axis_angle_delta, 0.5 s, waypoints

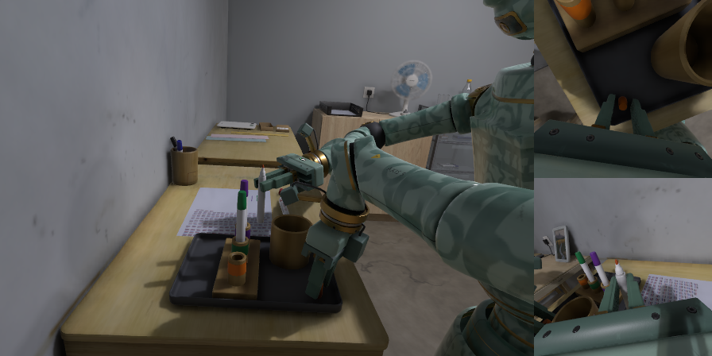R 623 100 123, 66 72 -18, 74 -68 0, 14. L 475 264 28, 16 -5 -99, -34 -94 -1, 28. Base. Camera 454 729 358, 23 -92 -32, -96 -27 6

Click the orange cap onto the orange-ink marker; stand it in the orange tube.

right position: 0.0 0.0 0.0; rotation: 0.13 0.99 -0.01 0.5; gripper: 0.0
left position: -0.1 -0.1 -0.1; rotation: -0.66 -0.71 0.25 0.9; gripper: 0.0
base: 0.0 0.0 0.0
